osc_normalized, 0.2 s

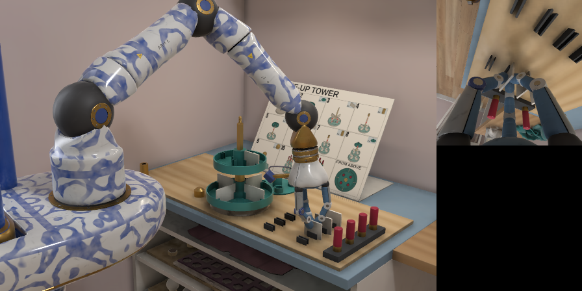R 542 -150 48, 2 -17 -98, 99 14 0, 0, tips 0 -11 146, 6 4 145, -5 4 146. Camera -367 -973 626, 58 76 -31, 79 -61 0

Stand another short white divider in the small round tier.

[0.000, 0.000, 0.029, 0.000, 0.000, 0.000, 0.57, 0.000, 0.024, -0.019, -0.026, -0.015, -0.030, 0.024, -0.015, -0.031]
